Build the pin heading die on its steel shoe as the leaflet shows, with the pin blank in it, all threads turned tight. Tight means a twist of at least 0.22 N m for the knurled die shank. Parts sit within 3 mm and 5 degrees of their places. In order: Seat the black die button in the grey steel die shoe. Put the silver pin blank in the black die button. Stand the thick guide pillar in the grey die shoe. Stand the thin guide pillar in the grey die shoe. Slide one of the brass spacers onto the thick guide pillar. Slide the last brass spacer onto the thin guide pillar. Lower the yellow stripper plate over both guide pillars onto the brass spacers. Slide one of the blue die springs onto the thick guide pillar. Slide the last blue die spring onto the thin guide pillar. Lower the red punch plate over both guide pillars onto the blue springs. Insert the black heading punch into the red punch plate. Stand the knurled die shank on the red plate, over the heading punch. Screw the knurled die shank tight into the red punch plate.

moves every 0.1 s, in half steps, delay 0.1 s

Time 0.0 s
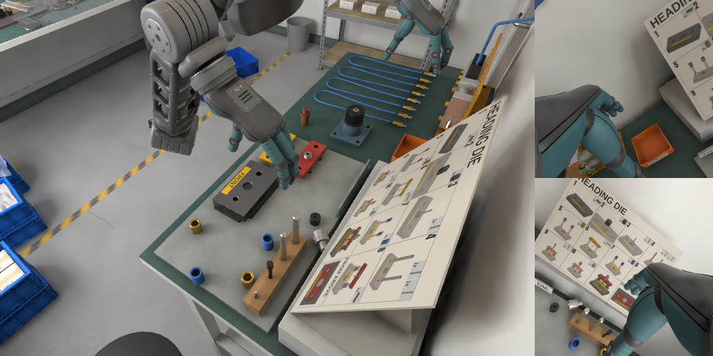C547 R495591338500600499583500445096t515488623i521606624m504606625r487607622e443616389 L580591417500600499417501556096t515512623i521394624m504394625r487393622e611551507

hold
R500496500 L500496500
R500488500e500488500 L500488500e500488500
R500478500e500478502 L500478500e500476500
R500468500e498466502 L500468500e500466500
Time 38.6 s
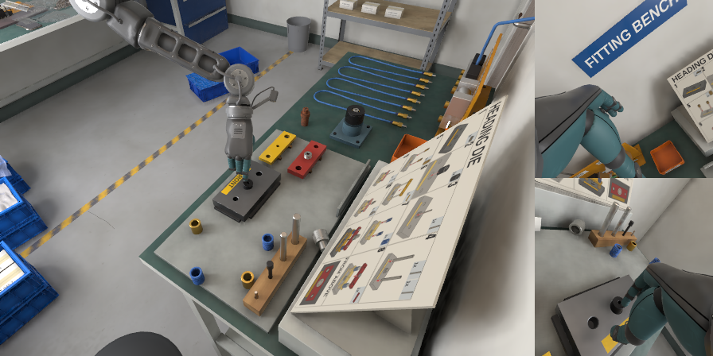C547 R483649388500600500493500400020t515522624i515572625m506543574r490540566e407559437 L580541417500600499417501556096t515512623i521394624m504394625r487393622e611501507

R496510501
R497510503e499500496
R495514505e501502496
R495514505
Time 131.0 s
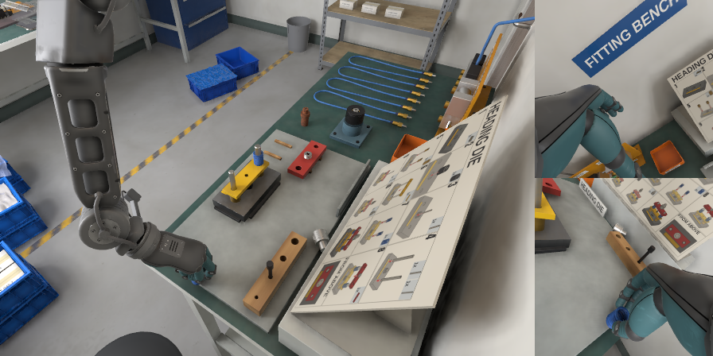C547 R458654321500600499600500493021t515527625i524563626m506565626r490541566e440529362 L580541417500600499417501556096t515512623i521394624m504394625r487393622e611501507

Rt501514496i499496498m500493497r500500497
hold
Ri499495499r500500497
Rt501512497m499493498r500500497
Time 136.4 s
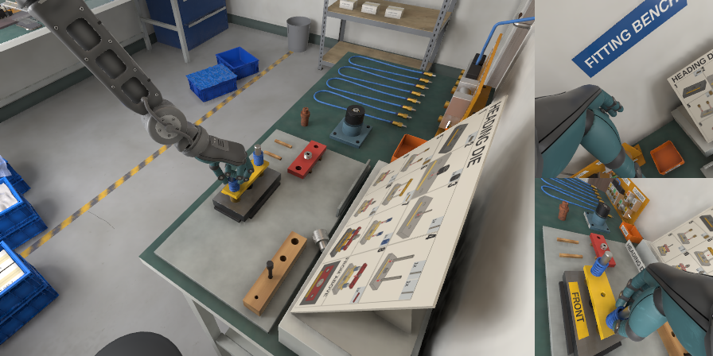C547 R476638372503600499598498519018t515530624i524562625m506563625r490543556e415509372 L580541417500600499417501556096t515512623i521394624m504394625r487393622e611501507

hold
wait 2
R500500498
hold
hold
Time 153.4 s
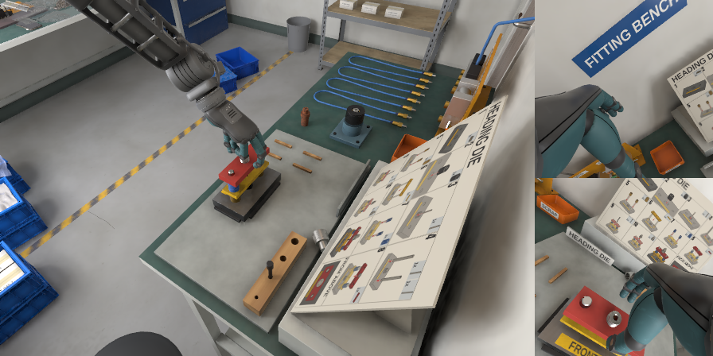C547 R483626378499600500585501448062t515508624i524585626m506586625r490540566e418501370 L580541417500600499417501556096t515512623i521394624m504394625r487393622e611502507

R523482401502466500500e471490525
R526492386502460498500
R526498386500462498500
R522506397500466500500
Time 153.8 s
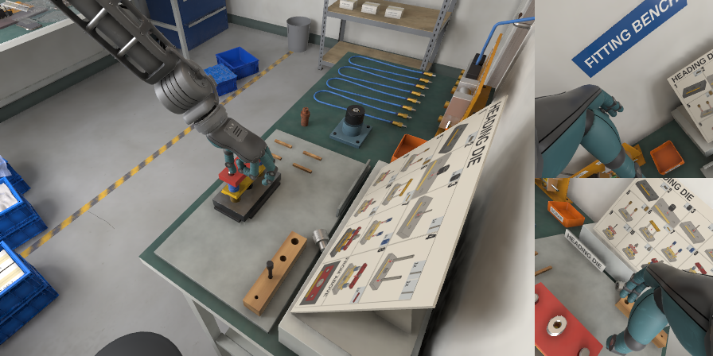C547 R488624356500600500596500472062t515508624i524585626m506586625r490540566e415502372 L580541417500600499417501556096t515512623i521394624m504394625r487393622e611501507

R523512401500466500500
R521516401500466500500
R523522399500466500500
R523528401500466500500
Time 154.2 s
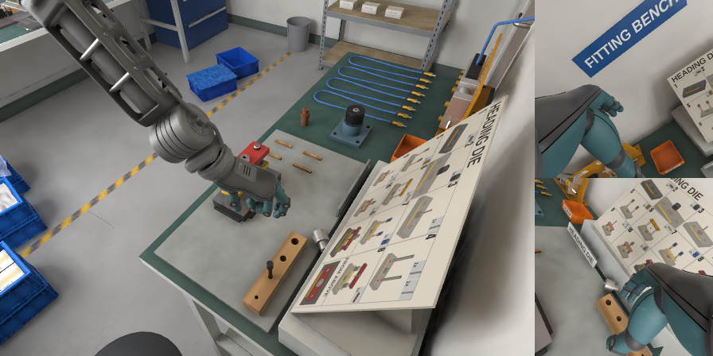C547 R493627335500600501600501497062t515508624i524585626m506586625r490540566e424510366 L580541417500600499417501556096t515512623i521394624m504394625r487393622e611501507

R524532405500468500500e593544457
R519530420500472500500e583548469
R511526440498480500500
R506514462498488500500
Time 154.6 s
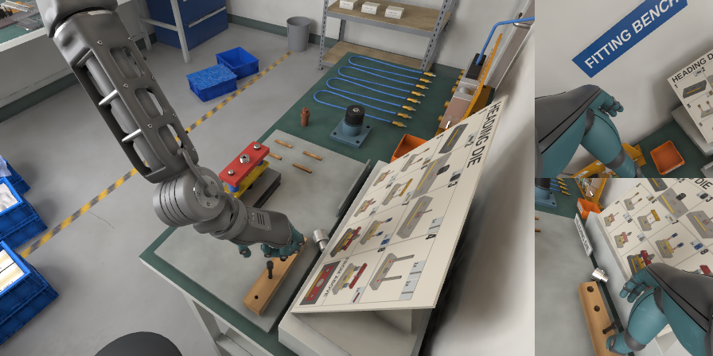C547 R497633318500600501598500517062t515508624i524585626m506586625r490540566e441519359 L580541417500600499417501556096t515512623i521394624m504394625r487393622e611501507

hold
hold
hold
R500502500t500502500i500499500m500499500
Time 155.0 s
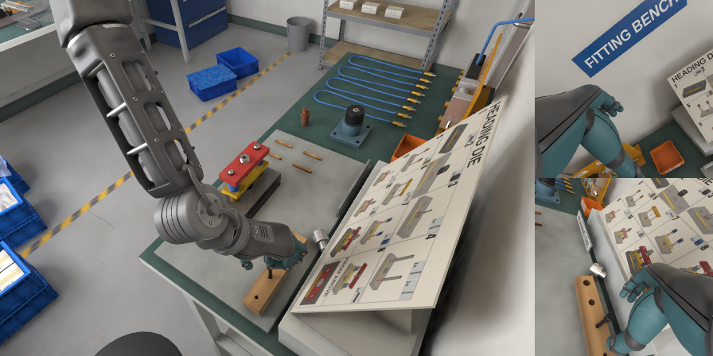C547 R497634316500600501598500519062t515508624i524585626m506586625r490540566e443521359 L580541417500600499417501556096t515512623i521394624m504394625r487393622e611501507

R500512508498500500500t500513500i500488500m500488500
R497526515
R497532513t500511500i500488500m500487500
R499530506t500510500m500494500
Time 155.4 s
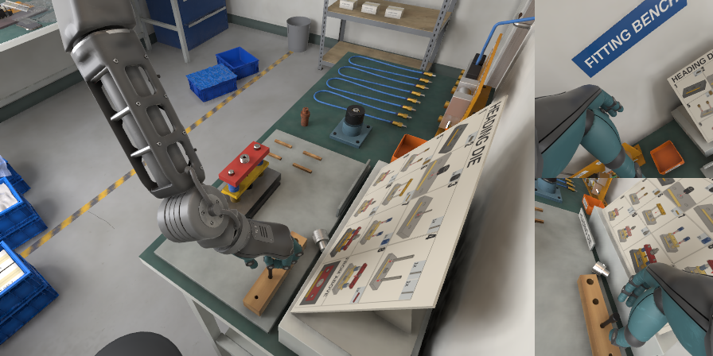C547 R497639318500600500598500519038t515520624i524573626m506573626r490540566e444523359 L580541417500600499417501556096t515512623i521394624m504394625r487393622e611501507

R502518502i500494500m500494500
R500508500t500502500i500495500m500495500
Rt500501499i500497499m500497499
Rt501513496i499492498m500492497r500500498
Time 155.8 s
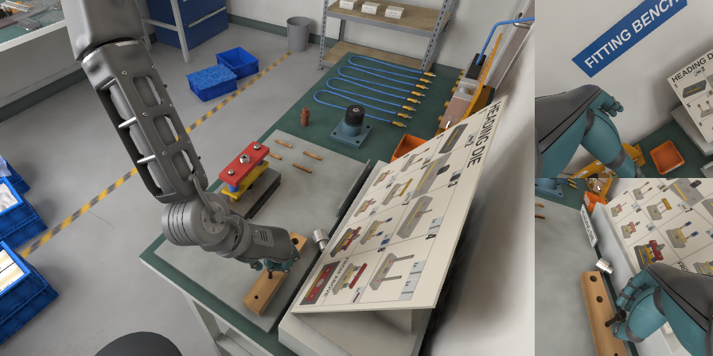C547 R497641318500600500598500519026t515526624i524566625m506567625r490540566e446525359 L580541417500600499417501556096t515512623i521394624m504394625r487393622e611501507

Rt500503499i500498499m500498499r500500499
Rt499500501i500498501m500497501r500500501
Rt499497502i501499501m500498501
Ri500497501m500497501r500500501
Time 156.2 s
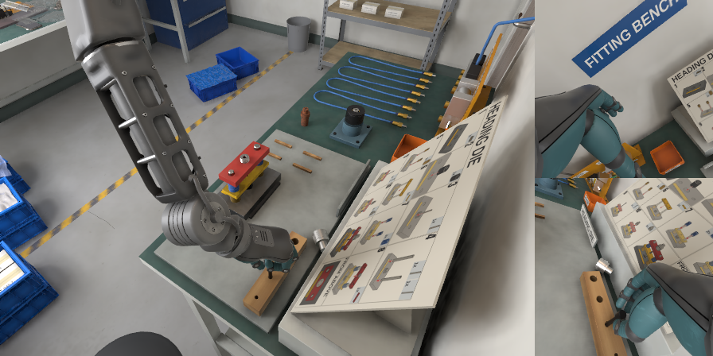C547 R497641318500600500598500519018t515530624i524563625m506562625r490540566e446524359 L580541417500600499417501556096t515512623i521394624m504394625r487393622e611501507

Rt500503500i500495500m500495500
Rt500504500i500495500m500495500
Rt500504500i500494500m500495500
Rt500503500i500494500m500495500
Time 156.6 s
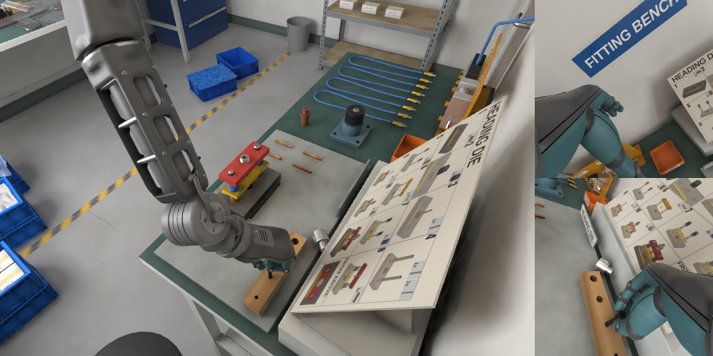C547 R497641318500600500598500519009t515533624i524557626m506557625r490540566e446524359 L580541417500600499417501556096t515512623i521394624m504394625r487393622e611501507

Rt500499500i500494500m500500499
Rt500503499i499498499m500498499
Rt501510497i499497498m500497498r500500498
Rt501514496i499496498m499494498r500500497
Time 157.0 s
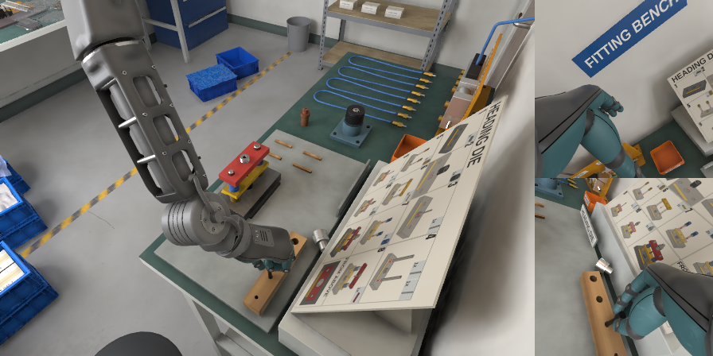C547 R497641318500600500598500519007t515533624i524554626m506556625r490540566e446524359 L580541417500600499417501556096t515512623i521394624m504394625r487393622e611501507

Rt501510497i499496498m499496498r500500497
Rm500495498r500500497
Ri498495498r500500497
Rt501509497r500500497
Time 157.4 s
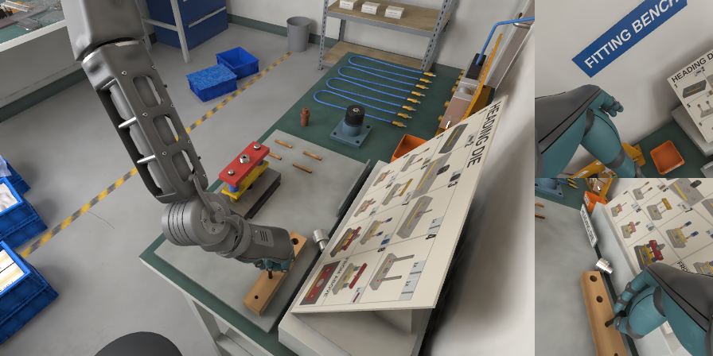C547 R497641318500600500598500519006t515534624i524555625m506556625r490540562e446524359 L580541417500600499417501556096t515512623i521394624m504394625r487393622e611501507

Rr500500497
R500496500t500510497m499494498r500501497
R500482500r500501497
R498462500t500511497
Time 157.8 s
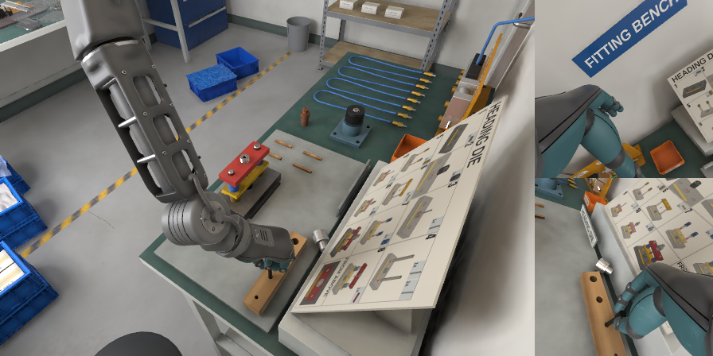C547 R497640319500600500598500520006t515534624i523555625m506555625r490541558e445523359 L580541417500600499417501556096t515512623i521394624m504394625r487393622e611501507

R496440509i499494498r500501498
R495426526
R493428553m500494497r500502499
R490438576t500512496i499493497
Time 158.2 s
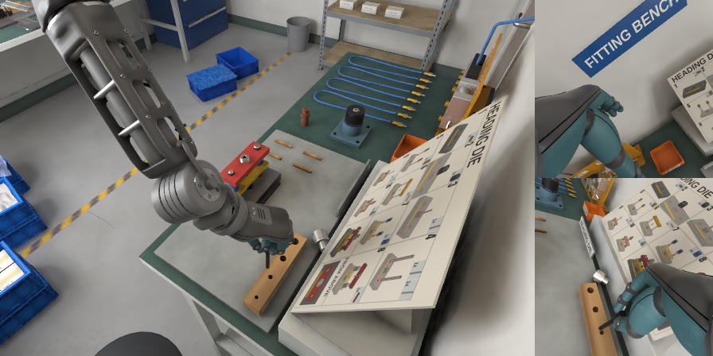C547 R496626324499600499598501519005t515535624i524555625m506556625r490542556e432513362 L580541417500600499417501556096t515512623i521394624m504394625r487393622e611501507

R488444587t500513496
R489444588m500493497
R487444589502500500500i498495498
R487444589
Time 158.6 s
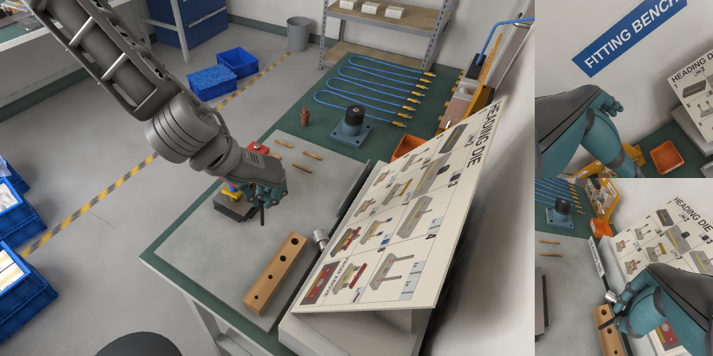C547 R493613343499600499598501519005t515535624i524554625m506556626r490543556e416505372 L580541417500600499417501556096t515512623i521394624m504394625r487393622e611501507

R487448591
R488454593e451462550
R486470597
R485490601
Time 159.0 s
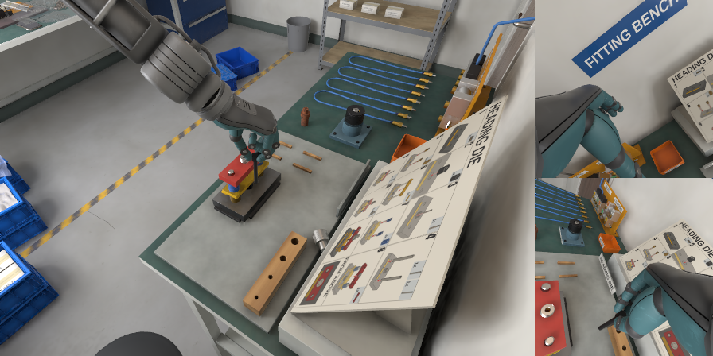C547 R490604363499600499598501519005t515535624i524554625m506556626r490543556e406497382 L580541417500600499417501556096t515512623i521394624m504394625r487393622e611501507

R485508600
R486518593
R490518574502500500500
R495516552
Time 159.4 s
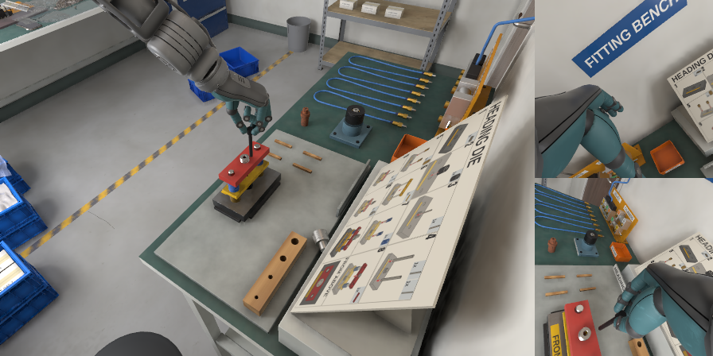C547 R487607382499600500598501519005t515535624i524554625m506556626r490543556e406491382 L580541417500600499417501556096t515512623i521394624m504394625r487393622e611501507

R498510527
hold
hold
hold
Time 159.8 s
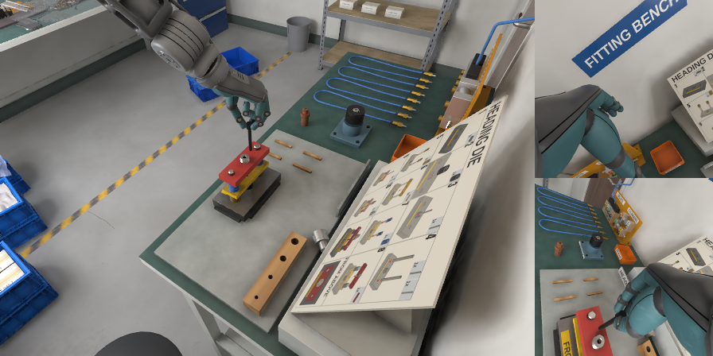C547 R487608385499600500598501519005t515535624i524554625m506556626r490543556e408490381 L580541417500600499417501556096t515512623i521394624m504394625r487393622e611501507

R487498495498500498500
R473498490495500497500
R473504490495500497500
R484508491495500497500
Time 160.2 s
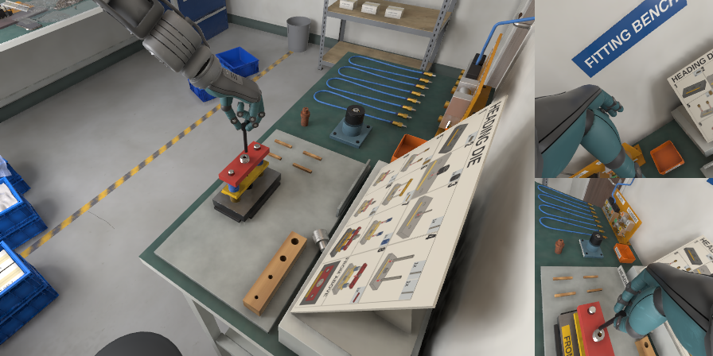C547 R483608384501600498598499519005t515535624i524554625m506556626r490543556e403491386 L580541417500600499417501556096t515512623i521394624m504394625r487393622e611501507

hold
hold
hold
hold
R500502500
